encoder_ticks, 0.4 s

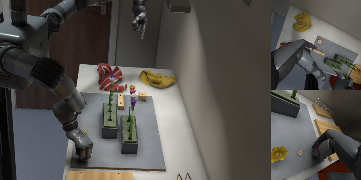R joints 95 59 -125 129 -144 69 -43, 402 -201 30, 0 0 -100, 90 -44 0, 4, tips 17 35 124, 24 55 125, 6 55 125, -13 40 66. L joints 35 97 -24 71 -61 102 -112, 488 424 388, -11 -85 -52, -26 -48 84, 70, tips 17 12 122, 29 -105 124, 6 -44 75, -13 -41 66. Torso joints 726. Base. Camera 752 -1475 1092, -11 87 -48, 98 18 9
3129,2717,621,3511,412,2830,1555,4,17,35,124,24,55,125,6,55,125,-13,40,66,2451,3154,1778,2859,1355,3209,779,70,17,12,122,29,-105,124,6,-44,75,-13,-41,66,726,0,0,2048

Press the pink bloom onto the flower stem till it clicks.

3180,2753,627,3548,457,2835,1525,0,19,53,118,23,48,122,6,48,121,-13,40,61,2449,3156,1778,2860,1357,3208,778,71,17,12,122,29,-105,124,6,-44,74,-13,-41,66,726,0,0,2048
